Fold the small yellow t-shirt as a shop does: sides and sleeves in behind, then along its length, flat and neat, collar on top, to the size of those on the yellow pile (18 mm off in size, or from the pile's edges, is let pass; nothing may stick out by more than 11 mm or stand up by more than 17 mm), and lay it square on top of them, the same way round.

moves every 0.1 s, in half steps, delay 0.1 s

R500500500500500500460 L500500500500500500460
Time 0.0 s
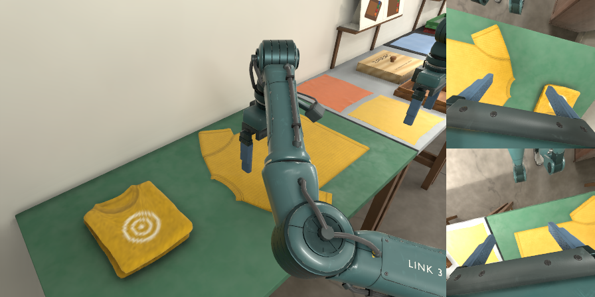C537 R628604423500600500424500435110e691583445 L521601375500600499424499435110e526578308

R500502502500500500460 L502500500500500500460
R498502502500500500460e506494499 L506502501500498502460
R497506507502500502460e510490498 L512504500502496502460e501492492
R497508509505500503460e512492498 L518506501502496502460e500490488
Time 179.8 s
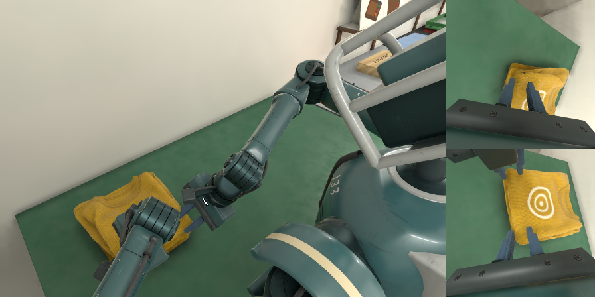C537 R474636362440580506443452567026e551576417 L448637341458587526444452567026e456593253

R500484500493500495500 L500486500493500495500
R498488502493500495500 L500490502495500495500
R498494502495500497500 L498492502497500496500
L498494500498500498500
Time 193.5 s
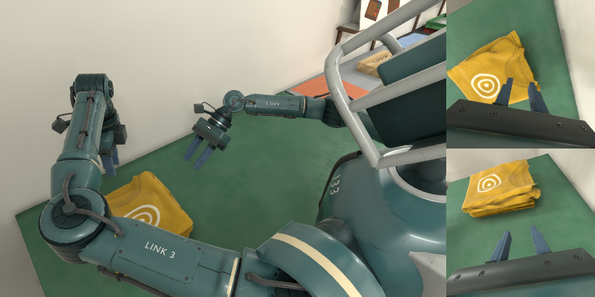C537 R473639417442565451436500577041e580610439 L430621391493600500499499600033e449582319

L512508528501534506500e506494515
L512508528501536506500
L510512527501534504500
L508514527503534504500
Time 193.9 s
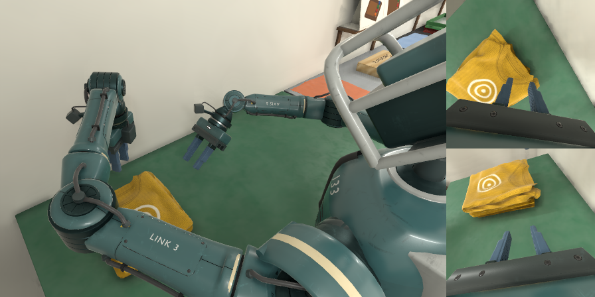C537 R473639417442565451436500577041e580610439 L433623396489599503524500597033e450582322

L508516525503534506500
L508516523503532506500
L508516523503530506500
L506516523503530504500
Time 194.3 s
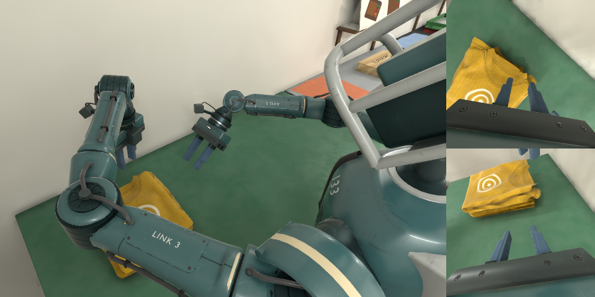C537 R473639417442565451436500577041e580610439 L434626402487599507547500588033e451584324

L505518521503528504500
L505518517503526504500
L504514516503524504500
L502512516503522504500
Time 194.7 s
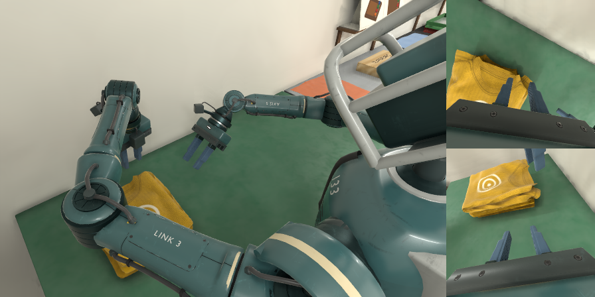C537 R473639417442565451436500577041e580610439 L435630406486598512564500577033e451586326

L502514514502518502500
L502512512502516502500
L502508510502512502500
L503506508500510502500
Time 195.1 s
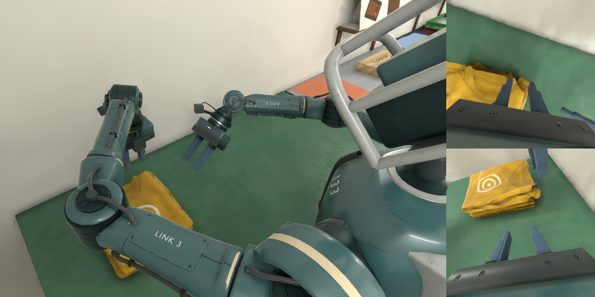C537 R473639417442565451436500577041e580610439 L436633409486598515574500568033e451587326

L501506504500508502500
L500504502
hold
hold
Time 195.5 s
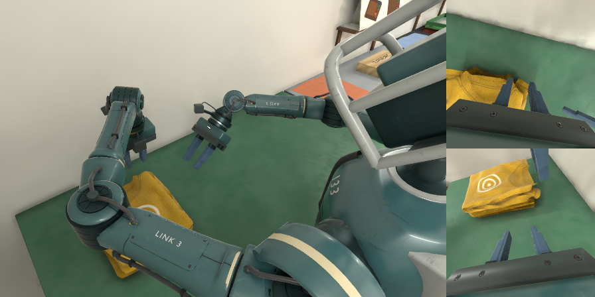C537 R473639417442565451436500577041e580610439 L436634410486598516576501564033e451588327

R506500501 L500500500498500500493
R512498502
R523496505 L500500502496498503500
R531494507 L498500502495498505500
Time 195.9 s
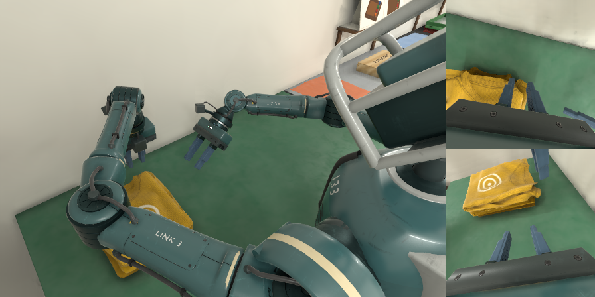C537 R475638417442565451436500577041e582610440 L436634410486598515576501564026e452588328

R544494509 L498500502493496507500
R552492510e551492516 L498500502491496509500e511486519
R558488509 L500500502488496512500
R564486510 L498502502488494512500
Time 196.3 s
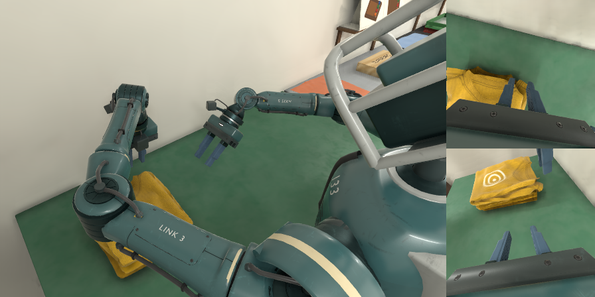C537 R485637419441565451436500577041e593608443 L436634410480597509574510566026e454585332

R568484506498498500500 L498504502486492512500
R567482502 L498502502484492515500
R566480496 L498502502482494517500
R566478494500500500500 L498504502482494517500
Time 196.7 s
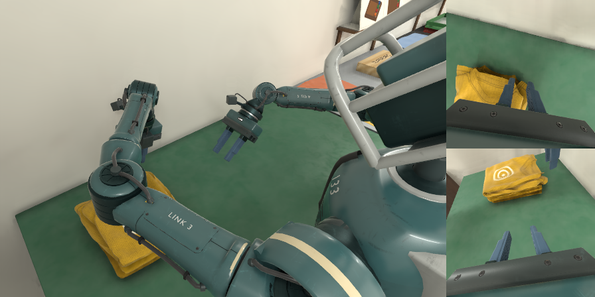C537 R499633420441564451436500577041e607607445 L435634411470595497569525568026e458584339

R559478491 L498506502482492517500
R553478490 L498506502482492515500
R543482489 L498508502482492515500
R535484493 L500508502484492515500
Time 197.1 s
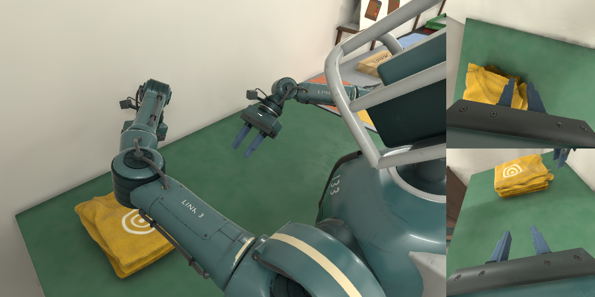C537 R511629418441564451436500577041e618605445 L435635411459590482562541567026e465585347

R523490494 L500510502484494513500
R516494498 L500512502484494513500
L500512502484494513500
R502498500 L500510502483494511500
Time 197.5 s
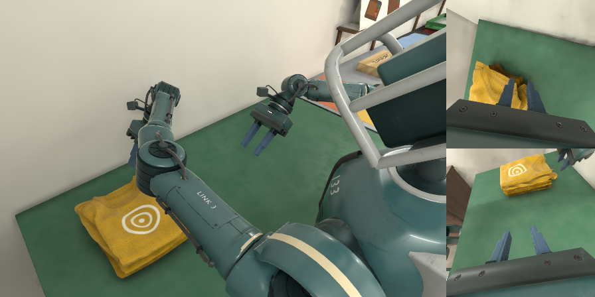C537 R516627417441564451436500577041e622605444 L435637412452582470554555564026e473588355

L500510502485494510500
L500510502487496510500
L500508500489496510500
L500508500491496507500
